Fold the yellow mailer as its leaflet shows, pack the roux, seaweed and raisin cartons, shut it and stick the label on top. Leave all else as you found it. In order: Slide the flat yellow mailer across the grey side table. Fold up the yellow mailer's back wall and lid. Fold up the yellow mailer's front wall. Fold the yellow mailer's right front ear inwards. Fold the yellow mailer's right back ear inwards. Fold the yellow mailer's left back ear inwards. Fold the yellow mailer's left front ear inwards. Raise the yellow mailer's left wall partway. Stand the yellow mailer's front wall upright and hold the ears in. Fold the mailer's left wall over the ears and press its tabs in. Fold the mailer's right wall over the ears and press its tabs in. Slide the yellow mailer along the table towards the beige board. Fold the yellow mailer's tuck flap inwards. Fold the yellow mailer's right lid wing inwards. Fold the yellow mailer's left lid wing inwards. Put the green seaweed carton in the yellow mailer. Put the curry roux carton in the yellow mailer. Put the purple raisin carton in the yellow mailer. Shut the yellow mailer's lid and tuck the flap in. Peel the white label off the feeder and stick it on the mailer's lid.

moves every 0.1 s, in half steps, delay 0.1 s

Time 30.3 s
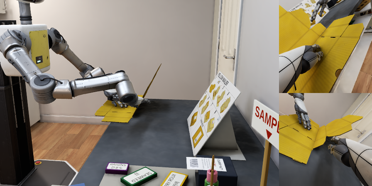C516 R493622575510597523536475590038t531605601i529654605m505665610r481656605e393574527 L456638660505600497421506562039t530395601i529345605m504335611r481344605e404601760

R401498499498512501500 L501462508505504506500
R391502517502514499500 L502448514502510504500t500500501m498509508
R386506525504514500500e397498452 L504442523501518502500m501496497
R385508528503514501500 L509446529502526504500m503491492
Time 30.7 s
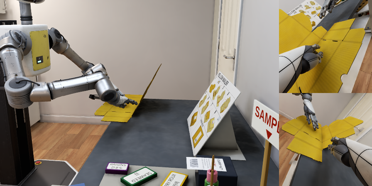C516 R472622575512597521545476586038t531605601i529655605m505665610r481656605e371574514 L457629662504600497425504566033t530396601i529345605m502348623r481344605e409594764

R387508527502512499500 L515456524502532504500m503490490
R389508526504512498500 L520464515501534502500m502492492
R391512532504512500500 L527474501503534501500
R395518539504512498500 L532482488501534502500
